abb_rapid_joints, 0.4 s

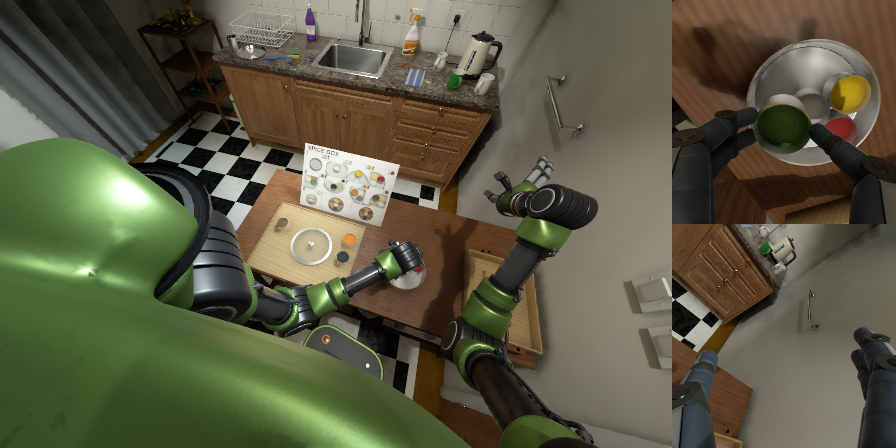R joints 0 23 115 16 -100 25, 719 -196 1250, 96 -3 -29, 24 -45 86, 126, tips 0 -75 146, 12 74 147, -12 74 147. L joints -36 3 97 -13 -62 -162, 475 -37 906, 0 2 -100, 94 -34 0, 48, tips 0 33 145, 12 -33 146, -12 -33 146. Torso joints 738. Base. Camera 94 32 1729, 45 25 -86, 49 -87 0
T_ROB_R: MoveAbsJ [-0.1,22.8,114.8,15.7,-100.4,25.3], vmax, fine, tool0;
T_ROB_R: g_MoveTo 126.1;
T_ROB_R: Set_thumb [0.0,-74.9,145.6];
T_ROB_R: Set_index [11.5,73.7,146.7];
T_ROB_R: Set_middle [-11.5,73.7,146.7];
T_ROB_L: MoveAbsJ [-36.2,3.3,96.6,-12.8,-62.0,-161.8], vmax, fine, tool0;
T_ROB_L: g_MoveTo 48.4;
T_ROB_L: Set_thumb [0.0,32.8,145.0];
T_ROB_L: Set_index [11.5,-32.5,146.3];
T_ROB_L: Set_middle [-11.5,-32.9,146.3];
Set_torso [738.2];
Set_base [0.0,0.0,0.0];

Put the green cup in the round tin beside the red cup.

T_ROB_R: MoveAbsJ [-0.1,22.8,114.9,15.8,-100.4,25.3], vmax, fine, tool0;
T_ROB_R: Set_thumb [0.0,-74.8,145.6];
T_ROB_R: Set_index [11.5,73.6,146.8];
T_ROB_R: Set_middle [-11.5,73.6,146.8];
T_ROB_L: MoveAbsJ [-40.4,10.9,85.1,-9.3,-56.9,-166.8], vmax, fine, tool0;
T_ROB_L: g_MoveTo 34.0;
T_ROB_L: Set_thumb [0.0,24.6,143.7];
T_ROB_L: Set_index [11.5,-26.7,145.5];
T_ROB_L: Set_middle [-11.5,-25.2,144.7];
Set_base [0.1,0.0,0.0];
